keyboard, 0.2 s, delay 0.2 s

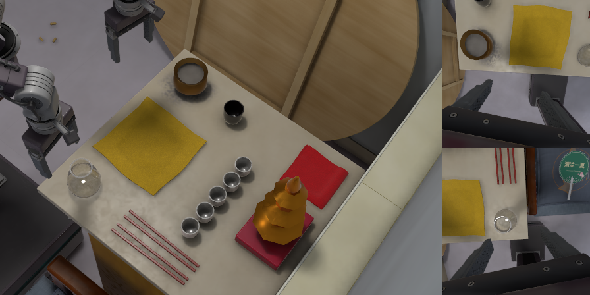R -255 1211 650, 3 100 1, -47 2 -88, 92. L -115 1195 955, 0 100 0, -73 0 -68, 92. Camera 2324, 8 87 49, 100 -9 0

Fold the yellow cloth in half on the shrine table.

R> d28 f21 w18 q12 l2 x19 L> d23 f24 s15 e13 x19
